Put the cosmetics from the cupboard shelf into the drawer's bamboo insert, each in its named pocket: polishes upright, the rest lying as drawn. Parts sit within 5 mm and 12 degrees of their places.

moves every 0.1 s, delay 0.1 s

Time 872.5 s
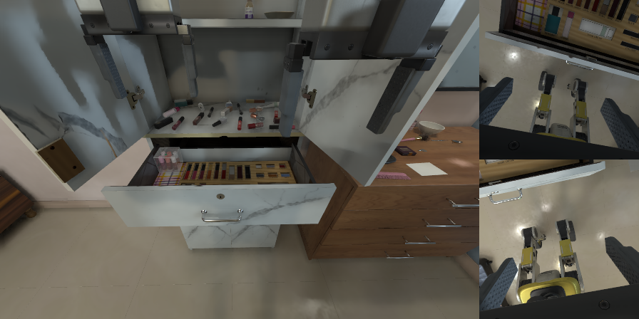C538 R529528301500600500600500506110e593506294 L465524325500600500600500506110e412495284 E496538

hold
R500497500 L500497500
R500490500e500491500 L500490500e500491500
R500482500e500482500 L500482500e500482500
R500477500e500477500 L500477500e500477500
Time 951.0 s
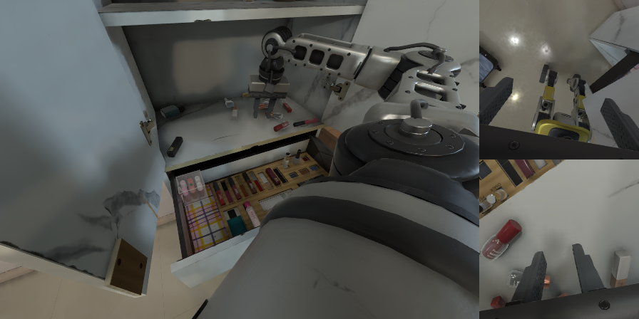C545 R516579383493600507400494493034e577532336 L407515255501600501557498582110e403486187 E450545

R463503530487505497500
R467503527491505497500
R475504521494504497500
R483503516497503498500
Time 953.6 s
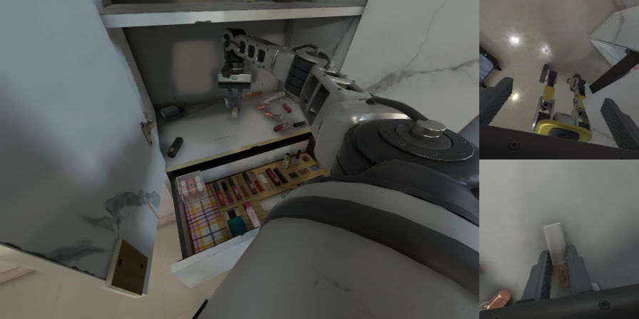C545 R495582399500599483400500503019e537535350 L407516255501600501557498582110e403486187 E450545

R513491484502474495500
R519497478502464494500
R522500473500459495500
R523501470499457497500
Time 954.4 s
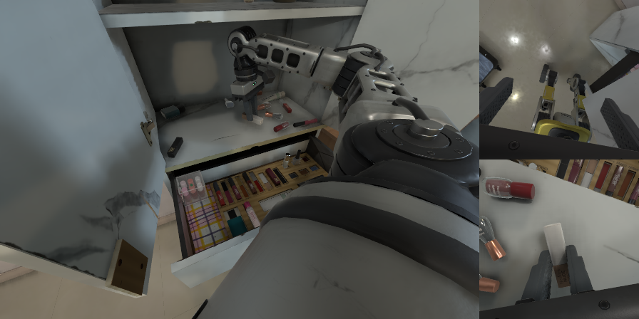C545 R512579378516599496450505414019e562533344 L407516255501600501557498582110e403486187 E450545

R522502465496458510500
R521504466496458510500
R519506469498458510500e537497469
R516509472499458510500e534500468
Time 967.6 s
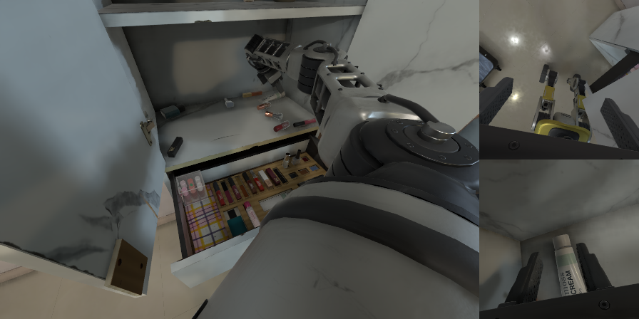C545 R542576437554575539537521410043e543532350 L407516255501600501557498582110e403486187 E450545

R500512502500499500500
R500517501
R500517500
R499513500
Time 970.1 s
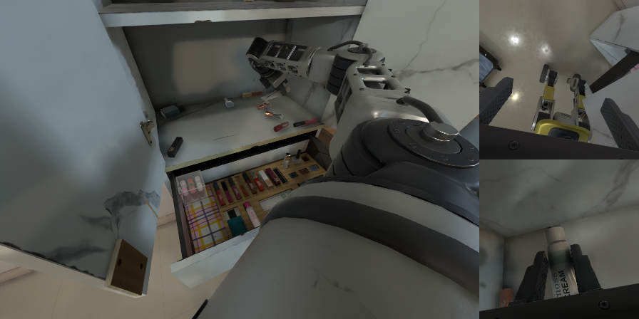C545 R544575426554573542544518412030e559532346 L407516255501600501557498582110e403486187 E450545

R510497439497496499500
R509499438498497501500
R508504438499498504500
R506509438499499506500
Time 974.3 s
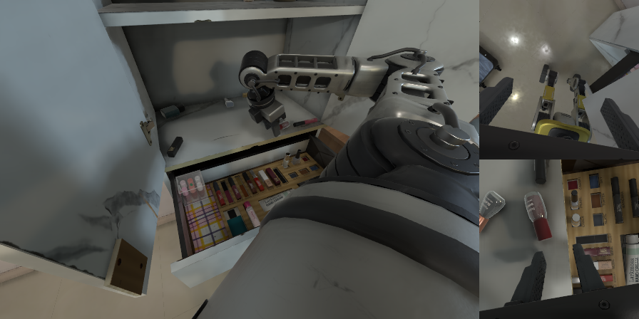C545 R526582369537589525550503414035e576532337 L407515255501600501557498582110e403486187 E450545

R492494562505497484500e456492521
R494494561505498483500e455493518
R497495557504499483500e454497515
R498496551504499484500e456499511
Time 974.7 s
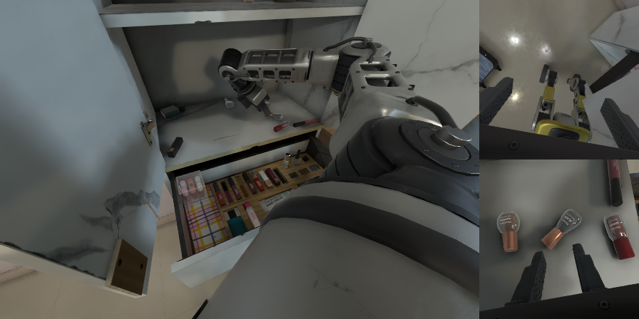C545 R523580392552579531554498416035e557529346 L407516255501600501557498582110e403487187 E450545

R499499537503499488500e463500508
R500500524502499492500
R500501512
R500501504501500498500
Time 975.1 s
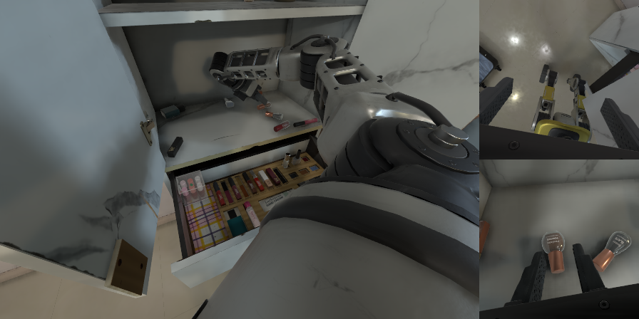C545 R522578410567566534553490416035e542529350 L407516255501600501557498582110e403486187 E450545

hold
hold
R499508500500499500500
R500515500
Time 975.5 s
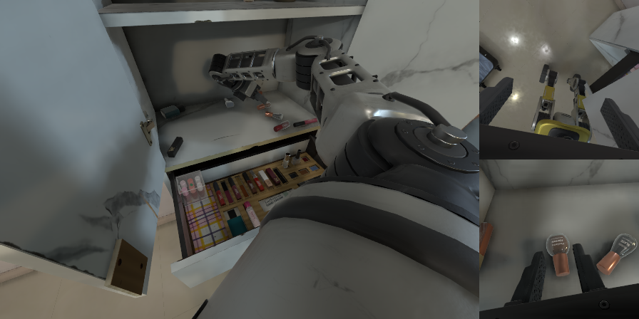C545 R522578412569564535553490416035e541529350 L407516255501600501557498582110e403486187 E450545

R500515500500499500500
R500512500
hold
R500502500
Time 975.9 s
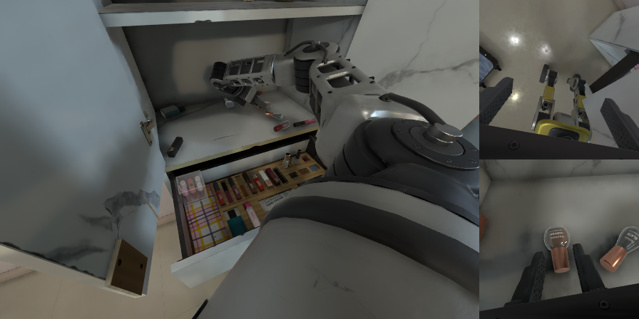C545 R522584412568564536554490416035e540531350 L407516255501600501557498582110e403486187 E450545

hold
R500500500500500500479
hold
hold
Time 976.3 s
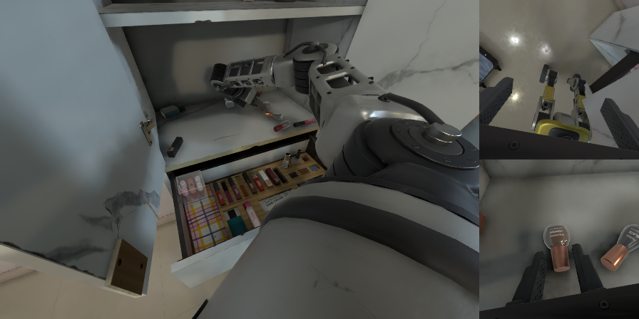C545 R522585412568564536554490416020e540531350 L407516255501600501557498582110e403486187 E450545

hold
hold
R500500500500500500493
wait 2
R500493500
R501486499501500501500
R503482494505503505500
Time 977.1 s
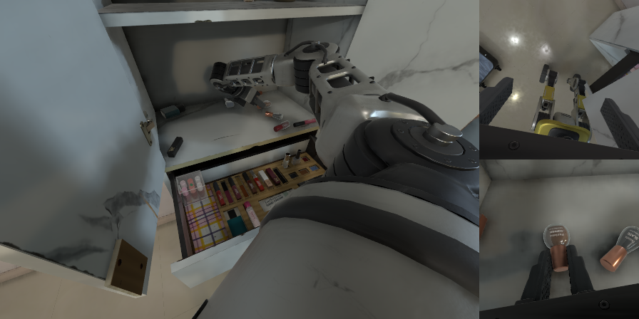C545 R522583412568564536554490416020e540531350 L407516255501600501557498582110e403486187 E450545

R507483488510508510500
R514489478516515516500
R520494469521520522500
R524496463524522525500
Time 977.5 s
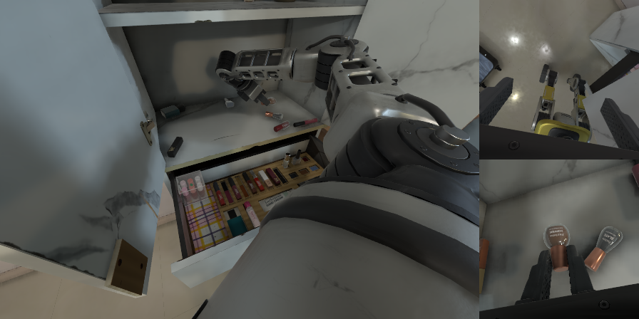C545 R526577405561569538540515410020e551529348 L407516255501600501557498582110e403486187 E450545

R526495460524523526500
R528496457523524525500
R531498455522525524500
R534504455521527522500
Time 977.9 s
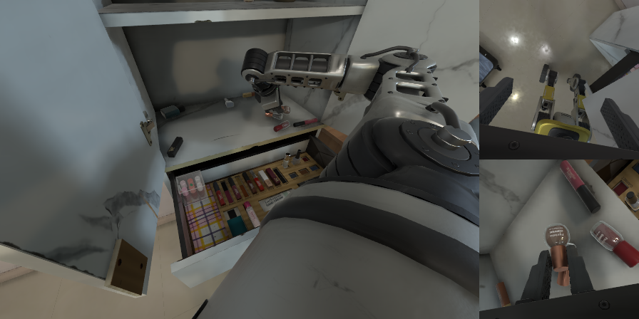C545 R538575388548575546496554416020e576532337 L407516255501600501557498582110e403486187 E450545

R534511457519528522500e541513457
R532523462519528523500e538515453
R528533469520526526500e534516447
R521540477520522529500e530516442
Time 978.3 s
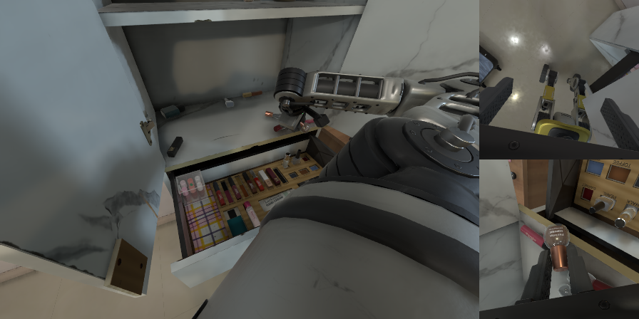C545 R552582371541575551446565447020e594537318 L407515255501600501557498582110e403486187 E450545

R515543484520518532500e525517437
R509544489516513535500e519508437
R505542492509506536500e513495443
R504535493499497532500e510480455
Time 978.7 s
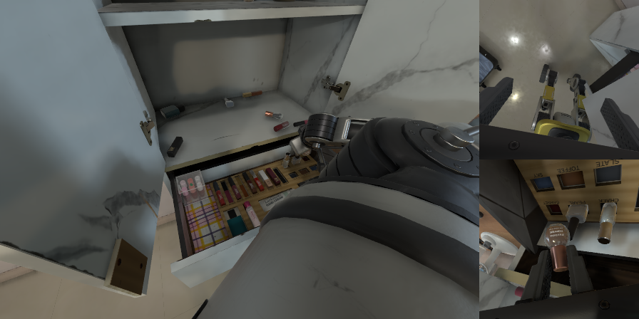C545 R557598365522575562413544477020e605543293 L407515255501600501557498582110e403486187 E450545

R505525492493489527500e506467471
R507514491495484520500e502461484
R509507490499483513500e499459496
R508505491503486507500e498470501
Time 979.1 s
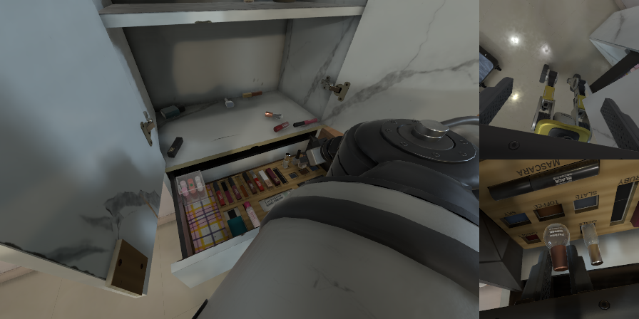C545 R560611360479579557407503462020e608532279 L407516255501600501557498582110e403486187 E450545

R506503494505491504500e498484501
R504501496503496502500e499493499
Re500498498
hold
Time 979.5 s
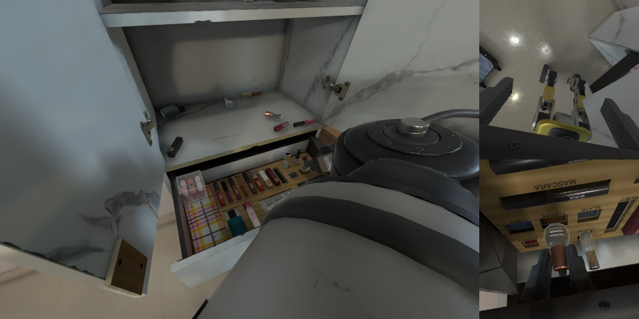C545 R562611357469575558412500452020e607523279 L407516255501600501557498582110e403486187 E450545

hold
hold
R499502500
R499505500501499499500
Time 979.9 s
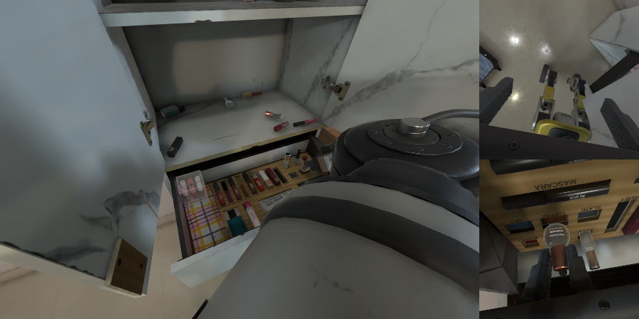C545 R562611358469576558412500452020e607523278 L407516255501600501557498582110e403486187 E450545

R499506500
R500506500
R500505500
R500504500
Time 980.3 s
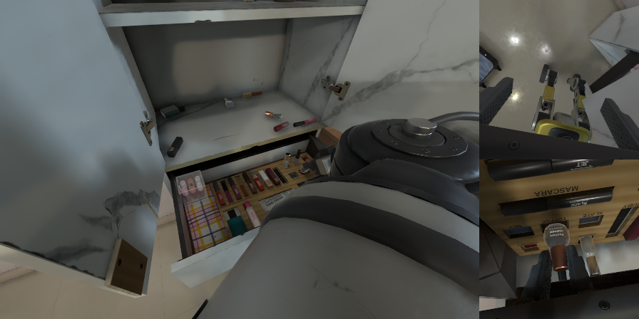C545 R562614358469575558413501451020e608526278 L407516255501600501557498582110e403486187 E450545

R500502500500500500514
R500500500500500500511
R500500500
hold
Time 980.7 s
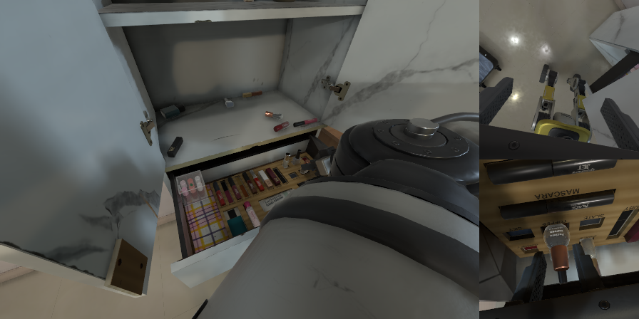C545 R562615358469575558413501451034e608527278 L407516255501600501557498582110e403486187 E450545

hold
hold
R501489497
R502478494
R496472495499497501500
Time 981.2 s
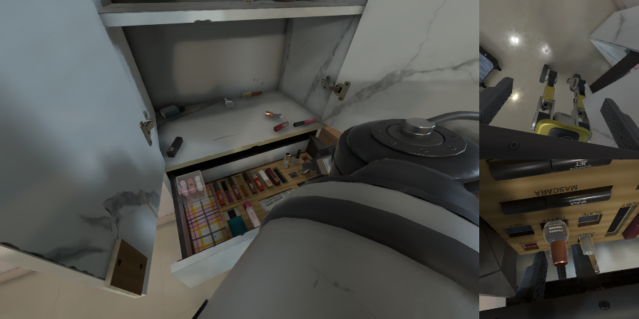C545 R562611357469575558413501451031e607525277 L407516255501600501557498582110e403486187 E450545

R486470500498495502540
R472469506497492504540
R461468510497491505540
R453467511499492506529
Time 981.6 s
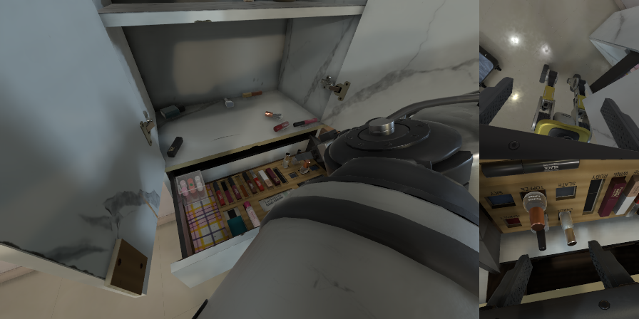C545 R554598358461576552417496444085e602506285 L407516255501600501557498582110e403486187 E450545

R448465510502494507500
R447467510505497506500e509518500
R446470511507500505500e521545499
R445475516507502505500e517555516
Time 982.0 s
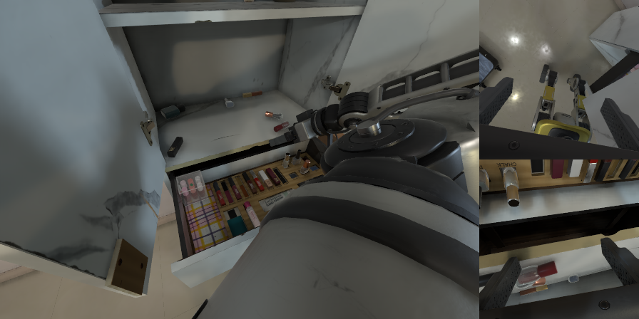C545 R532584362451570552422492438100e598500293 L407516255501600501557498582110e403486187 E450545

R443482519504502504500e501549540
R441489524501501503500e486537557
R441495527498499502500e473526563
R441499528497498501500
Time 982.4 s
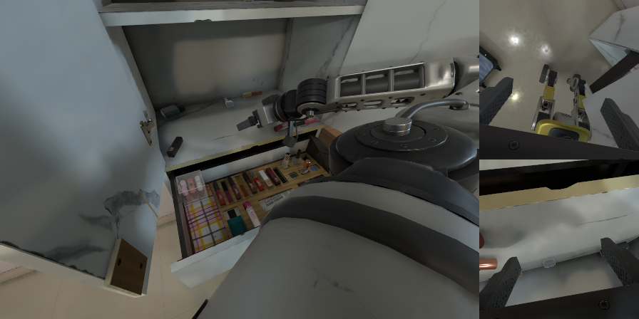C545 R506577371449565556421490439100e599520308 L407515255501600501557498582110e403486187 E450545

R442502528496498500500
R442502528497498499500
R442502527498499497500
R442501527499499496500
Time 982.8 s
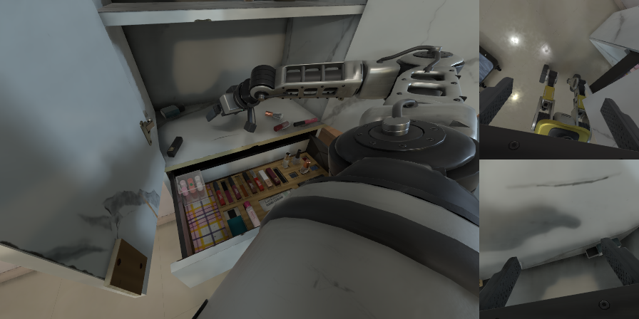C545 R481577383448568551423487438100e582531332 L407515255501600501557498582110e403486187 E450545

R442501526500499495500e438518532
R443501526500499494500
R443501527500499494500
R445503526500498494500
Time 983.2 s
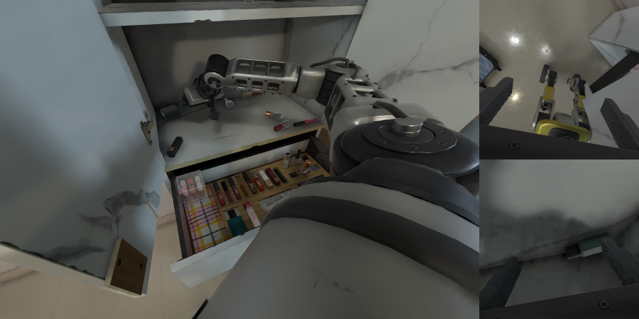C545 R456577394452573549423492437100e555539347 L407515255501600501557498582110e403486187 E450545

R449503524501498494500
R460503519501499495500
R473503513502499496500
R487502508
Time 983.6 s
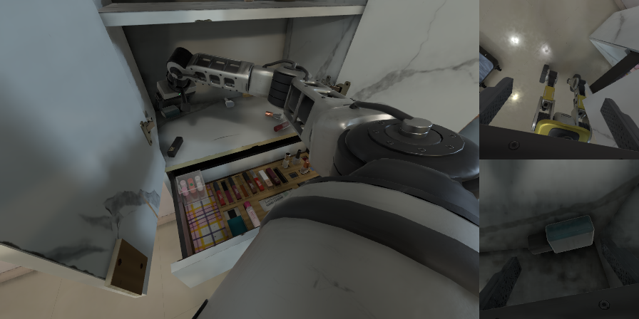C545 R436578403457577548424498435100e528541350 L407515255501600501557498582110e403486187 E450545

R496502505
hold
hold
R501501500
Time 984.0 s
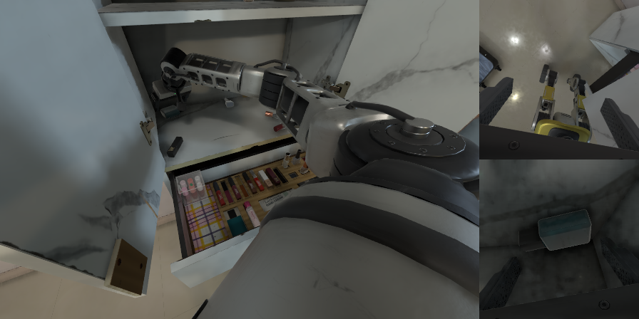C545 R433579404458576549424500435100e523541349 L407515255501600501557498582110e403486187 E450545

hold
R501502500
R500508501
R500513501
R500513500
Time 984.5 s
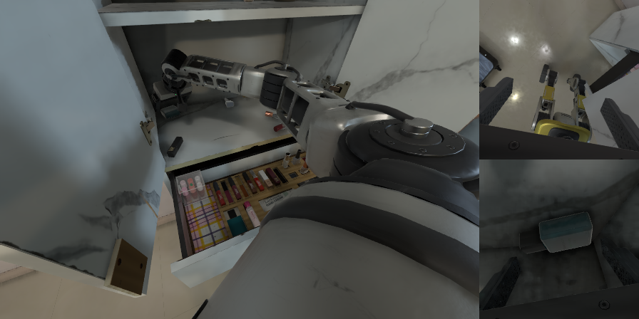C545 R433580404458576549424500435100e523542349 L407515255501600501557498582110e403486187 E450545

R500510500
hold
hold
R500500500500500500480
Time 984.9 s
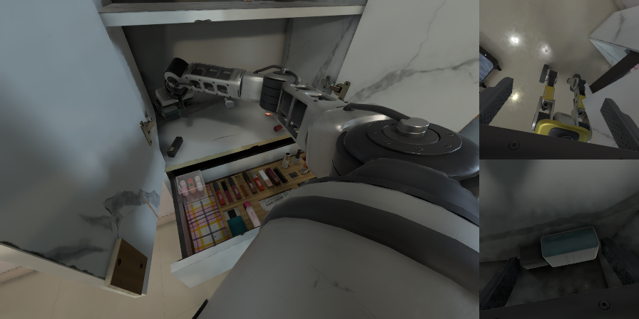C545 R433584404458576549424500435100e523544349 L407515255501600501557498582110e403486187 E450545

hold
hold
R500500500
hold
hold
R500500500500500500504
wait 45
R500493500
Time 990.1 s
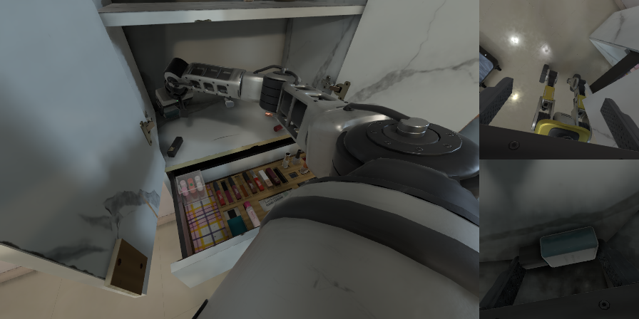C545 R433584404458576549424500435085e523544349 L407515255501600501557498582110e403486187 E450545

R501485499
R506481493503497498500
R513482485506493495500
R524485474510488491500
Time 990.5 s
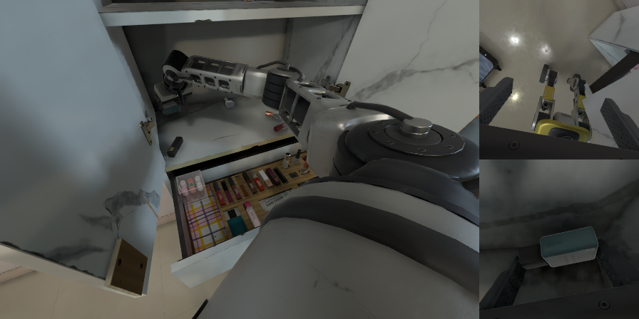C545 R435579402458576550426504432085e525542349 L407515255501600501557498582110e403486187 E450545

R534488463513484487500
R540493456511481486500e546488499
R541496454507481486500
R542498453503482488500
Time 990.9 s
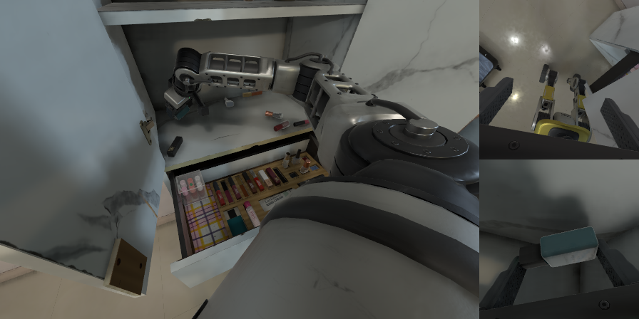C545 R450573386459575552447528420085e541537350 L407515255501600501557498582110e403486187 E450545

R542499453499483489500
R542501453495484491500
R541502452493484494500
R541505452491484496500
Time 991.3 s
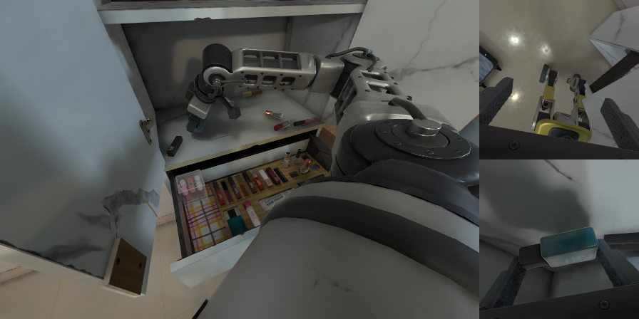C545 R468573366458581541473531409085e560534345 L407515255501600501557498582110e404486188 E450545

R541507452489484498500
R539512451487484501500
R537516451486484504500
R533523453485484508500
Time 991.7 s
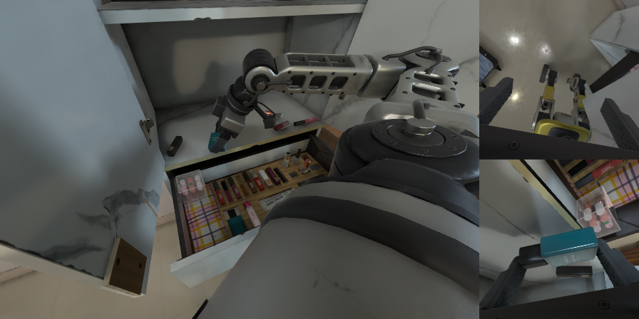C545 R485577345452586517496517401085e581531333 L407515255501600501557498582110e403486188 E450545

R528530456484485510500
R521536459487486511500
R515542462492486511500
R508547464498487509500e501501500
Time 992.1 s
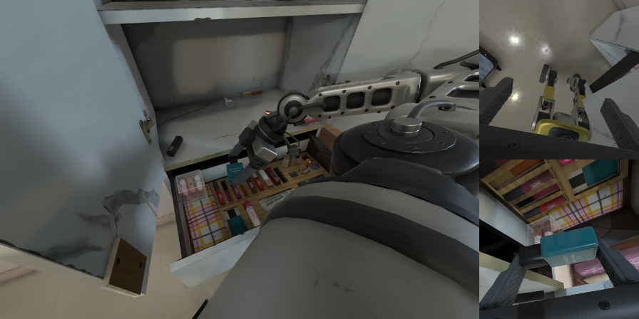C545 R495591327439579488517498401085e595526317 L407515255501600501557498582110e403486188 E450545

R503548466503488506500e490505515
R498545469504489502500e482510526
R497540473502491498500
R496529480500493497500
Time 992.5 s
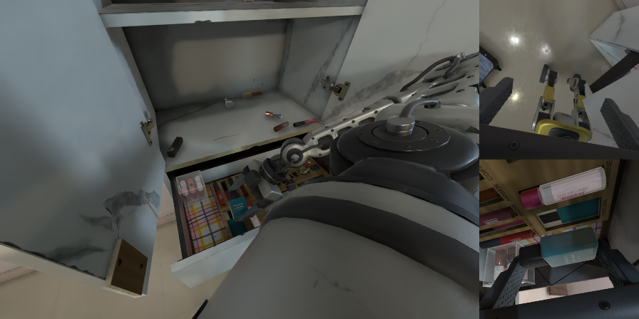C545 R496612312437575479534502406085e592529322 L407516255501600501557498582110e403486187 E450545

R497519487498496497500
R498509494
R500503498500500499500
hold
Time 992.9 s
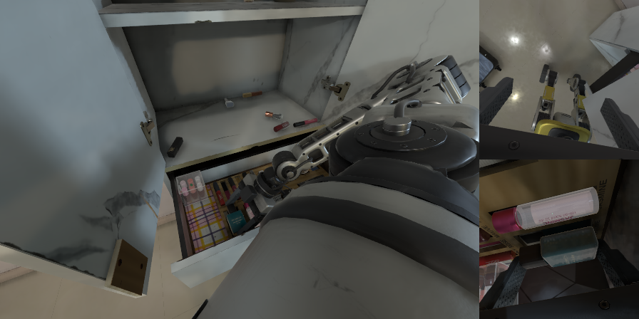C545 R495619308440576475539500408085e585533330 L407516255501600501557498582110e403486187 E450545

R500499500
hold
hold
R499504500
R499507499
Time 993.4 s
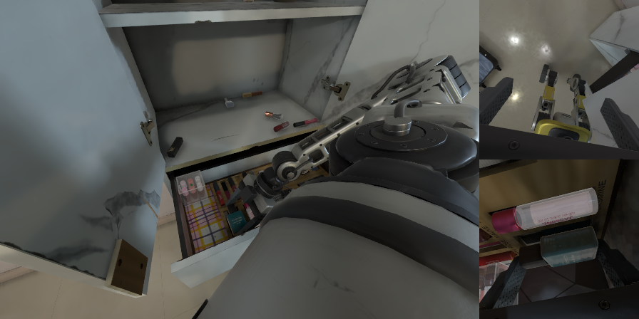C545 R495619308441577475539500408085e585533330 L407516255501600501557498582110e403486187 E450545

R500508499
R500506500500499500514
R500503500500500500511
hold
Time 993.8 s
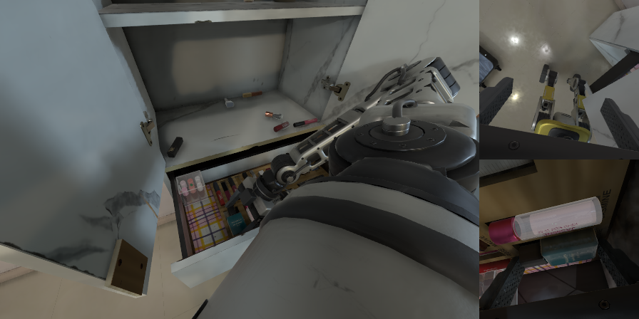C545 R495622307441577475539500408100e583534332 L407516255501600501557498582110e403486187 E450545

hold
hold
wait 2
R500492500
R500483501500500499500
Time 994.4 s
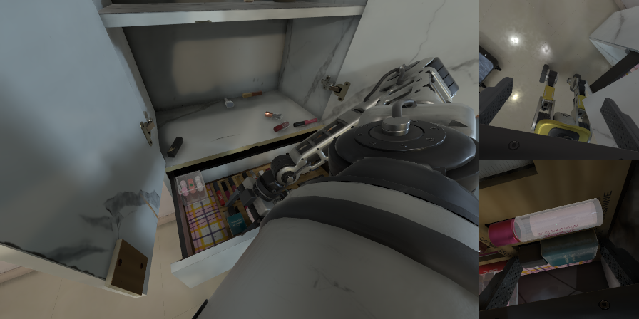C545 R495622307441577475539500408096e583534332 L407516255501600501557498582110e403486187 E450545

R500476508501499496500
R502473518502498493460
R506472531505497487460
R511470540508496482460
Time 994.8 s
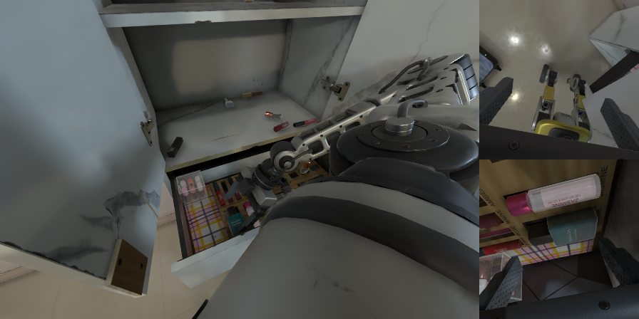C545 R495613311445580476540499408088e587531327 L407516255501600501557498582110e403486187 E450545

R518467544510495481476
R525465543512495481500
R529466543513495482500
R530468545513496481500e497503504
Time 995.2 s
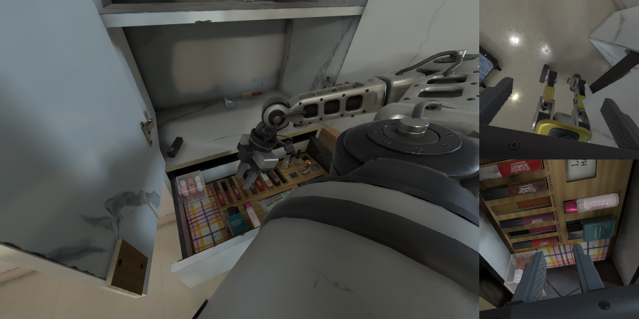C545 R503598329470594485546501411034e589530326 L407516255501600501557498582110e403486187 E450545

R530473548512496481500e493505508
R531477550511496480500
R533481551510496480500
R533485551510496481500
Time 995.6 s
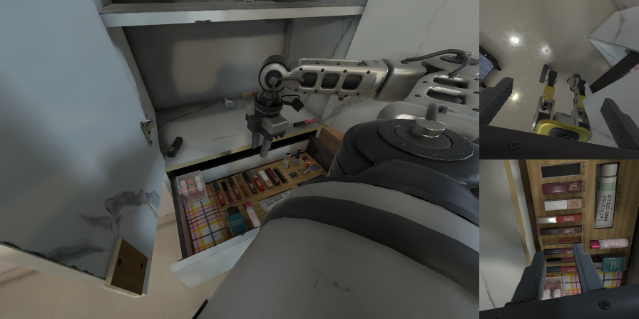C545 R516586349497600501552502415034e587531328 L407516255501600501557498582110e403486187 E450545

R531489548510497483500
R528492543510498485500
R521495533508498488500
R514497522505498492500
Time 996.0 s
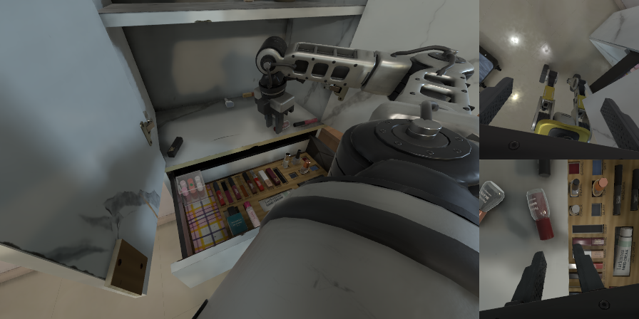C545 R529580368521597515557500418034e584531331 L407516255501600501557498582110e403486187 E450545

R507499511503499496500
R502500504
hold
hold
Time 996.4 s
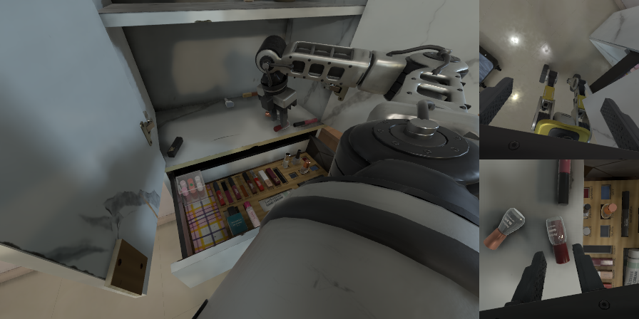C545 R533580374528594520558500419034e583531332 L407516255501600501557498582110e403486187 E450545

R500508500
R500516500500501500500
R500517500
R500513500
